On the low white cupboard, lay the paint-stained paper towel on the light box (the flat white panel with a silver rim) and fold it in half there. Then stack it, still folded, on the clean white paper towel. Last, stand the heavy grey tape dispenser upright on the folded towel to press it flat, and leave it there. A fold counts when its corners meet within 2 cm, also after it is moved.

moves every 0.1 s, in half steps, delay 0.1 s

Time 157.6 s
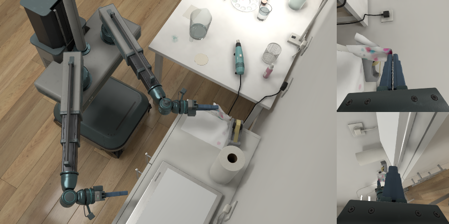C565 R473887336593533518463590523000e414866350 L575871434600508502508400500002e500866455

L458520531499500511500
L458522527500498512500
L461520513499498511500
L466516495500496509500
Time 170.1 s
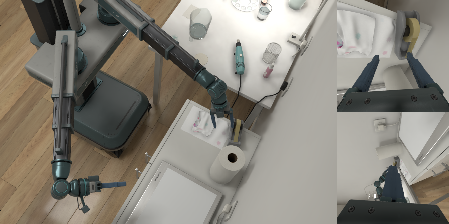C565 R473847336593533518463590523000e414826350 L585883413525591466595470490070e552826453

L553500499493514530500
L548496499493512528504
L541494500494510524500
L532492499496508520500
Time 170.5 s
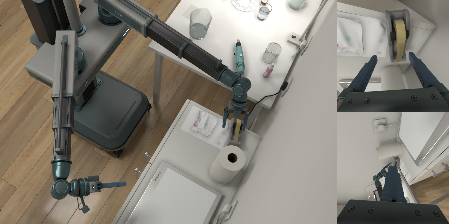C565 R473847336593533518463590523000e414826350 L598884413498592460598493480080e581826454

L520494502
L506496501498502504500
L498496504
hold
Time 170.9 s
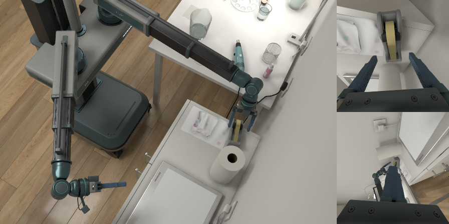C565 R473847336593533518463590523000e414826350 L601883412491591459597499477080e587826454

R499498502
R499506502e500510500 L499506502e503510499
R499522502e500526500 L499522502e503526499
R498540504e500540500 L499540502e502540496
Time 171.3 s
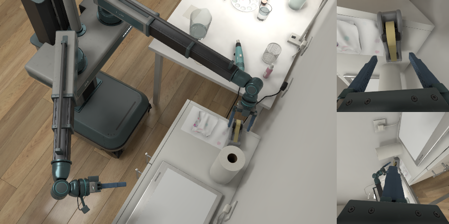C565 R473849336593533518463590523000e414828350 L601884413491591458597499477080e587828454

R498550504e502546501 L501552503e501546494
R499556502e503548499 L499558502e500548491
R499550502e503546499 L499554502e501546494
R499546502e503546499 L499550502e501546498
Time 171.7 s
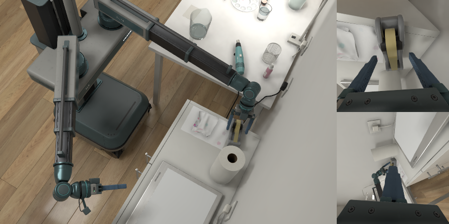C565 R473858336592535518462590522000e414836350 L601893413491591460597499477080e587836454

R498536504e500546500 L501540503e503546506
R501520503e500532500 L501524503e503532506
hold
hold
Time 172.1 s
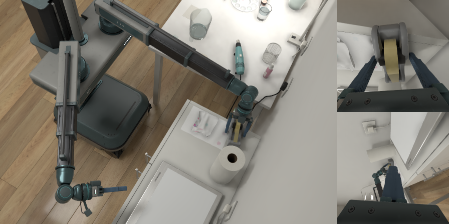C565 R473866336593533518463590523000e414845350 L602902413491591458597499477080e587845454

R498496504
hold
L499496502500500500490
R499496502
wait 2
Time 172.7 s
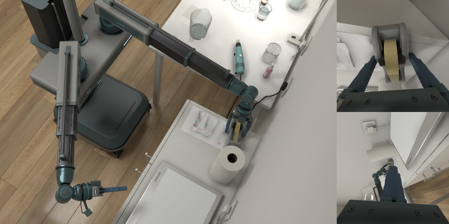C565 R473866336593533518463590523000e414845350 L601902413491591458597499477080e587845454

hold
hold
L499496502500500500460
L499496502500500500460
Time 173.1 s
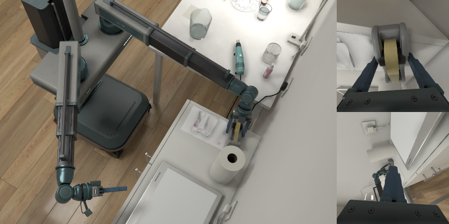C565 R473866336593533518463590523000e414845350 L601902413491591458597499477070e587845454

L499496502500500500460
L499496502500500500490
L499496502500500500490
L499498502500500500490
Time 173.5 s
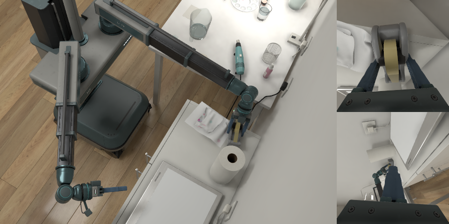C565 R473866336593533518463590523000e414845350 L601902413491591459597500478058e587845454

hold
hold
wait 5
R499494502 L501494503
R499482502e500486500 L501482503e500486500
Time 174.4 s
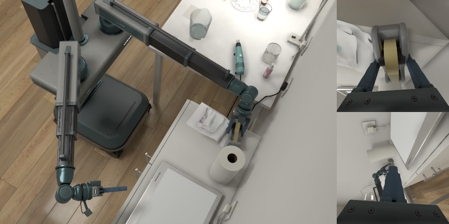C565 R473866336593533518463590523000e414845350 L601902413491591459597500478058e587845454

R499466502e500470500 L499466502e500470500
R498452504e500458500 L496452503e500458500
R498456504e500460500 L498450504e501460503
R498470504e500474500 L500466504e502474501
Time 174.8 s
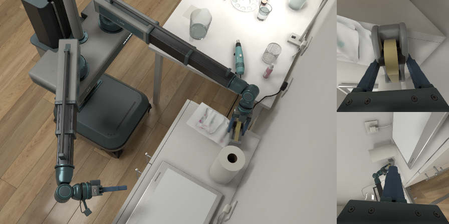C565 R473861336593533518463590523000e414840350 L601897413491591459597500478058e587840454

L501484503e502492501
Le501502498
hold
hold
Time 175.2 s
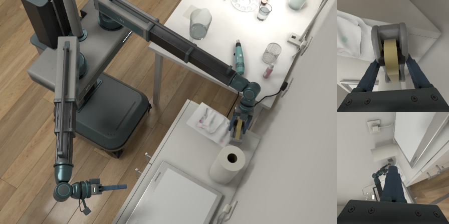C565 R473858336592534518463590523000e414836350 L601893413491591459597500478058e587836454

hold
hold
hold
hold
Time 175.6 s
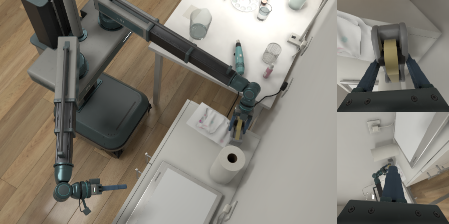C565 R473858336593534518463590523000e414836350 L601893413491591459597500478058e587836454

R499498502 L498496504
R499508502e501514498 L498506504e501514503
R499524502e500530500 L498522504e501530503
R500534504e500538500 L499530502e502538501
R500528504e500534500 L501526503e502534501
R498512504e500518500 L501510503e502516496
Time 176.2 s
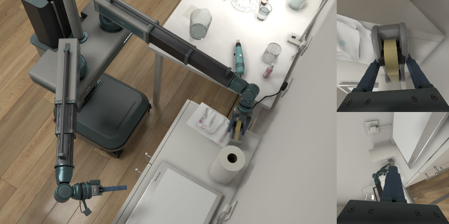C565 R473862336592534518463590523000e414841350 L601898413491591459597500478058e587841454

Re501506498 Le501506498
hold
hold
R499496502
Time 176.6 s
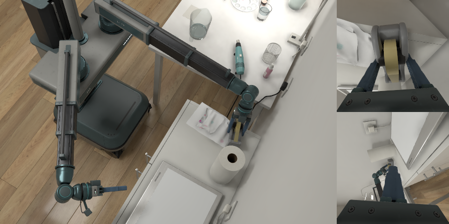C565 R473864336592534518463590523000e414843350 L602900413491591459597500478058e587843454

hold
R502498505500500500500
R517508523503500506500 L498494504
R533522543507502513500
R548532563510502519500
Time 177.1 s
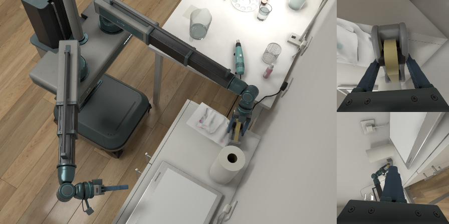C565 R476866339591536518460589524000e415843352 L601900413491591459597500478058e587843454

R555538574512502525500
R559540576512502525500
R559540576511504526500
R557540575511502526500
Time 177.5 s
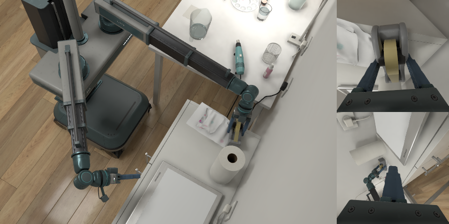C565 R489875355583552520445577533000e431843367 L601900413491591459597500478058e587843454

R559538576511502526500
R559536576511502526500
R559536576511502526500
R559534576511500526500
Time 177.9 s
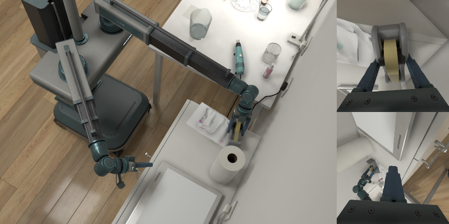C565 R502884370572565524432561539000e447843379 L601900413491591459597500478058e587843454

R559532576511500526500
R558532577510500528500
R558530577510500528500
R558528577508500527500
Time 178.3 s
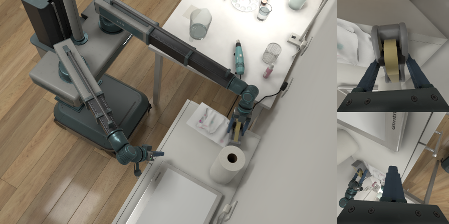C565 R513890384559575528422546543000e460843387 L601900413491591459597500478058e587843454

R558526577510500528500
R558522577510500528500
R559520576510498528500
R557516575507498529500
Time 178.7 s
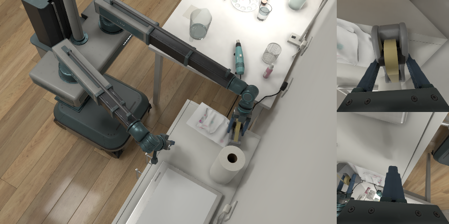C565 R527897402540585534414523545000e484843399 L601900413491591459597500478058e587843454

R557514575507498529500
R556510577506498526500
R554508576503498524500
R552510572495498518500
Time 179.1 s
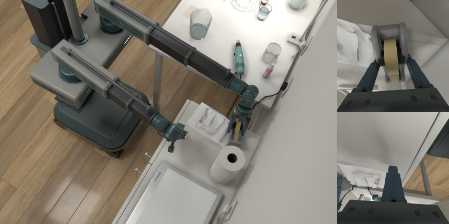C565 R538899416524590537411505544000e500843406 L601900413491591459597500478058e587843454

R548510565491498513500
R540508556489498508500
R532508545488498505500
R517510528483498506500
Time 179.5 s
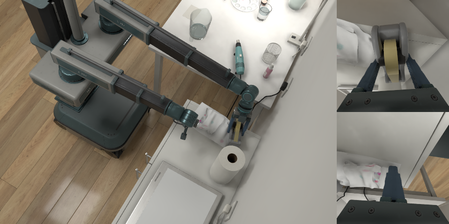C565 R548902428515594531410500543000e515843420 L601900413491591459597500478058e587843454

R507514513475498512500
R501512503473500512500
R498508499475500512500
R494506494484498507500
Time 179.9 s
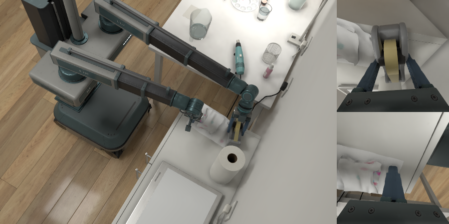C565 R549904431507599514409500542000e521843430 L601899413491591459597500478058e587843454

R490506490494496503500
R480504482500494500500
R501500498500500500500 L501498498
hold
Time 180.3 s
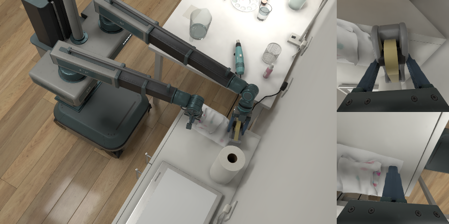C565 R548905430505599509408501540000e522842433 L601899413491590458597500478058e587842455

hold
hold
L502498501
R504500500505500498500 L500498500
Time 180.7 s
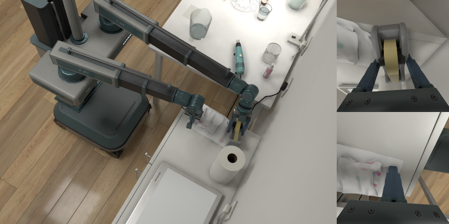C565 R549905430504600509409500541000e523842434 L601899413491590458597500478058e587842454

R504496500515500494500
R504494500518500492500
hold
hold
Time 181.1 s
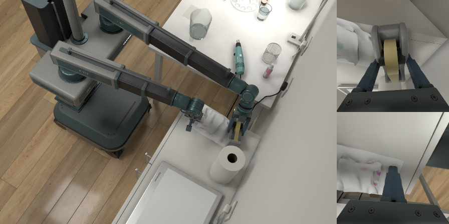C565 R549904430507598517409500541000e522842430 L601899413491591459597500478058e587842454

R499496502
L498494504
R497496501
R495496497
R490496492500496500500
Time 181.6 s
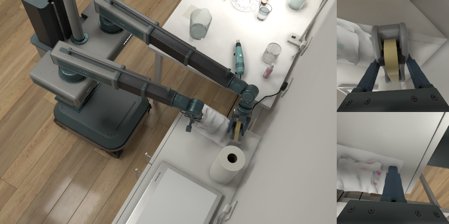C565 R550904430508598517409500541000e521842430 L601900413491591459597500478058e587842455

R484496484500494500500
R478496479500492500500
R476496478500492500500
R478496481500492500500
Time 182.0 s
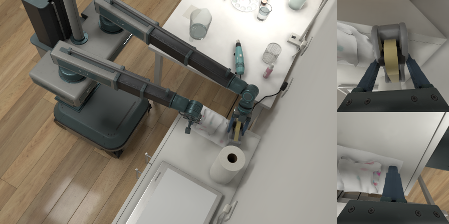C565 R547904427507598517407500537000e519842427 L601899413491591459597500478058e587842455

R481496485500494500500
R486496488500496500500
hold
R496496498501498498500
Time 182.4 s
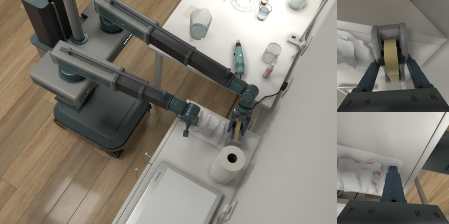C565 R544904424506598517406500534000e517842425 L601899413491591459597500478058e587842455

hold
hold
R497494501 L497490501
R497482501e501486498 L497478501e502486501
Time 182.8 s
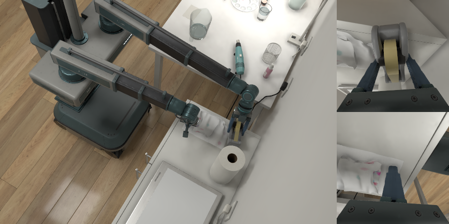C565 R544904424506598517406500533000e517842425 L601900413491591459597500478058e587842455

R497468501e501472498 L497464501e502472501
R497460501500500500500e502464496 L499456502e502464501
R497468501e502472496 L499464502e502472501
hold
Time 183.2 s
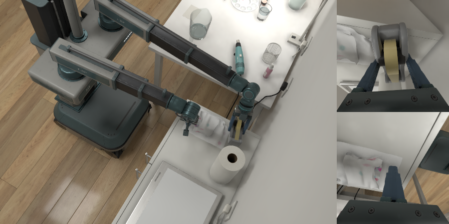C565 R544898424506598517406500533000e517836425 L601893413491590458597500478058e587836455

hold
hold
hold
R483492489509504496500
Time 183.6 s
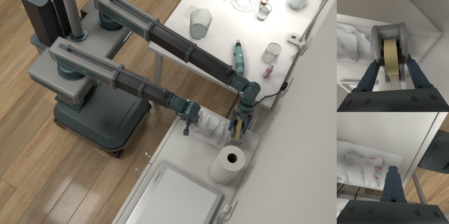C565 R544898424506598517406500533000e517836425 L601893413491590458597500478058e587836455

R471486475520506493500 L494492503
R460480464525508491500 L473492508500504500500
R458478461528510490500 L449494513500510500500
R451474457526510489500 L424494522500514500500
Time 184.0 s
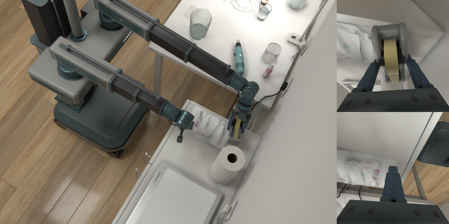C565 R537895417513594532408500538000e507836412 L596893414489590459597500474058e583836456

R446474457525512488500 L409494528500516500500
R440474456522514489500 L399492529500516500500
R436476455516516491500 L400494527500518500500
R434478454516516493500 L408494527500516500500
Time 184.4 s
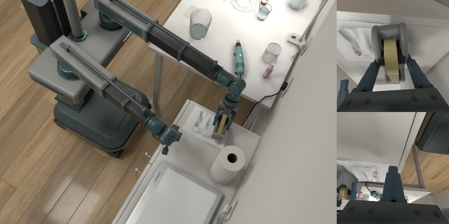C565 R525890408524586544412500547000e491836398 L577893420484590460593500463058e567836461

R436480458513516493500 L420494525500514500500
R445482463511512492500 L437494520500512500500
R456484471510510494500 L456494514500508500500
R475490484 L477496508500504500500
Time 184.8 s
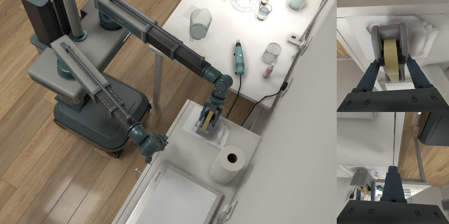C565 R514887400532582548416500555000e480836391 L564893423481590462590500456058e557836464

R491496495
L499496502
R499498502
L498494504
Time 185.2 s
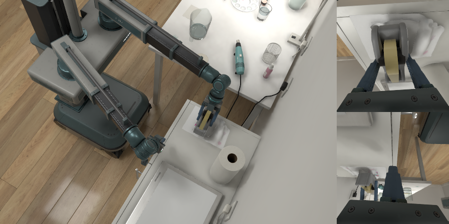C565 R512887399533581549417499556000e476836388 L562893424481590462589500455058e555836465

hold
R499502502 L499498502
R499514502e500518500 L499512502e503518499
R499528502e500534500 L499526502e503534499
R499536502e500540500 L499534502e502540501
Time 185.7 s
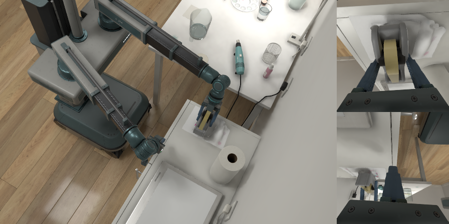C565 R512890399533581549417499556000e476839388 L562896424481590462589500455058e555839465

R499530502e500534500 L499528502e502534501
R499516502e500520500 L499512502e501520498
Re500506500 Le501506498
hold
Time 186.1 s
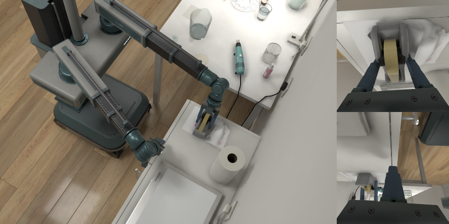C565 R512894399533581549417499556000e476843388 L562900424481591462589500455058e555843464

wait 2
L501498503
R499502502 L501500503
R499502502 L498500504
hold
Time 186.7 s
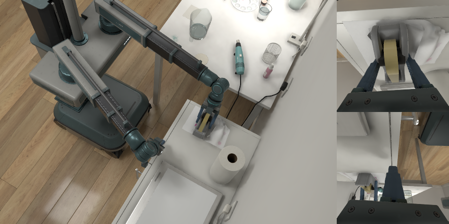C565 R512895399533581549417499556000e476844388 L562901424481590462589500455058e555844465

hold
hold
L500498500500500500522
hold
L499498502
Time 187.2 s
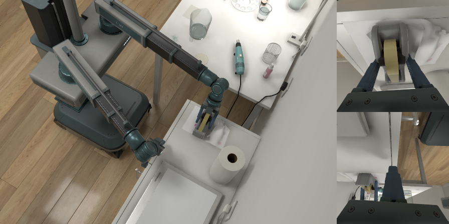C565 R512895399533581549417499556000e476844388 L562901424481591462589500455058e555844465

hold
hold
hold
L502494505497500501500
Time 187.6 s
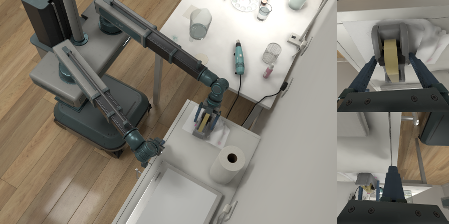C565 R512895399533580549417499556000e476844388 L562901424481591462589500455080e555844464

L506482517487500507500
L513470530475500512500
L517458539469500515500
L518452542468500517500
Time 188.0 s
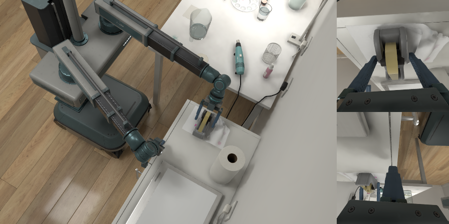C565 R512895399533580550417499556000e476844388 L564899427477586455589500455080e558844471

L518446542468500517500
L519442540466500516500
L519440540466500516500
L517438539469500515500
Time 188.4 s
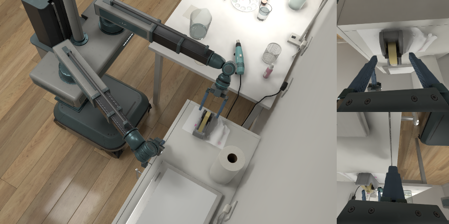C565 R512895399533580549417499556000e476844388 L568888435468570436589500455080e566844488

L515442535472502514500
L511452529478502511500
L507472516487500507500
R497498501
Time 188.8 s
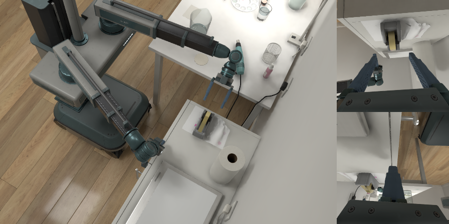C565 R512895399533580549417499556000e476844388 L572878442462553424589499454080e572844501

hold
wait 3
L497498501
L496498500
hold
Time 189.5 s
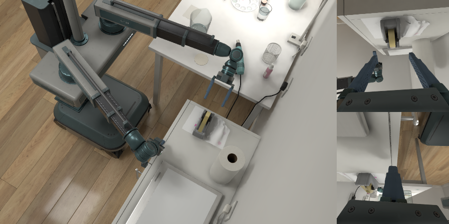C565 R512895399533581549417499556000e476844388 L572877443461551423589500455080e573844502

hold
hold
hold
hold
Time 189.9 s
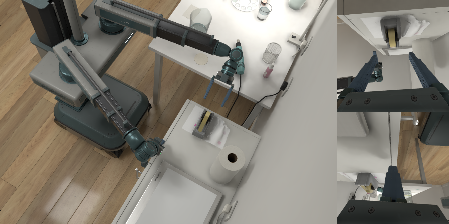C565 R512895399533581549417499556000e476844388 L572877443461551423589500455080e573844501

hold
hold
hold
hold
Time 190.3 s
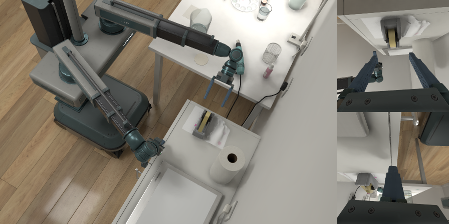C565 R512895399533581549417499556000e476844388 L572877443461551423589500455080e573844501

done
